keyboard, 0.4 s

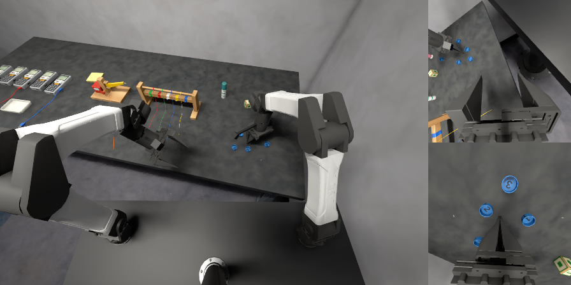R 157 678 415, 2 100 -2, -46 3 89, 0. L -116 532 270, 65 76 -9, -45 28 -85, 75. Camera 691, 0 85 52, 100 0 0

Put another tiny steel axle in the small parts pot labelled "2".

R> r19 w2 i1 x1
